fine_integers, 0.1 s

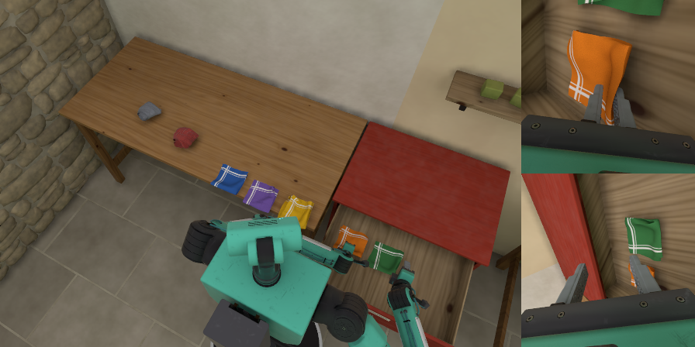R 419 -407 887, 76 1 -65, -65 -1 -76, 60. L 498 -186 662, 64 0 -77, -77 -2 -64, 16. Base. Camera -218 -171 2385, 44 27 -85, 47 -88 -4
41897,-40745,88723,-17156,16979,-7850,5995,49759,-18550,66173,-18398,18042,-6638,1556,0,0,0

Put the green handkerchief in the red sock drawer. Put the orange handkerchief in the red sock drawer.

41885,-40756,88722,-17155,16979,-7850,5995,50129,-18520,66467,-18396,18047,-6621,2356,-1,-20,0
